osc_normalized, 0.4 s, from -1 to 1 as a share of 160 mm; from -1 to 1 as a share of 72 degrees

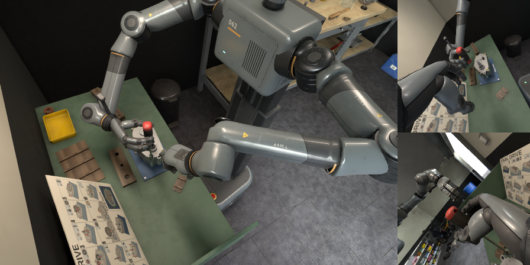R 486 -27 1126, -85 53 0, 53 85 0, 42, tips 17 18 124, 26 76 125, 6 76 125, -15 76 121. L 491 154 1163, 0 -1 -100, -23 97 -1, 58, tips 17 -10 124, 27 -84 124, 6 -84 124, -13 -40 67. Base. Camera 698 393 1807, -42 -39 -82, -77 62 10

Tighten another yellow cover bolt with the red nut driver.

[0.033, -0.019, -0.016, 0.001, 0.000, 0.003, 0.12, 0.000, 0.000, 0.000, 0.000, 0.000, 0.000, 0.000, 0.000, 0.000, 0.000, 0.000, 0.000, 0.000, 0.000, 0.000, 0.000, 0.000, 0.000, -0.20, 0.000, 0.000, 0.000, 0.000, 0.000, 0.000, 0.000, 0.000, 0.000, 0.000, 0.000, 0.000, 0.000, 0.000, 0.000]
